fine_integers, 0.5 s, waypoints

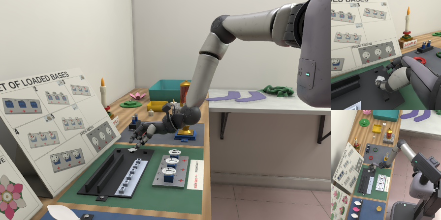R 533 -253 35, 58 58 -58, 71 -71 0, 18, tips 13 18 104, 13 60 105, 5 36 62, -8 34 56. Base. Camera 304 532 353, 16 -96 -25, -99 -16 -1
53265,-25262,3532,-23226,-9636,-12049,1781,1290,1789,10415,1311,6018,10490,527,3641,6249,-841,3381,5567,0,0,0

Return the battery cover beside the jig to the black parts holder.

53950,-24541,1776,-23153,-9717,-12013,1793,1301,1756,10420,1305,6039,10493,522,3642,6260,-840,3379,5499,8,3,2
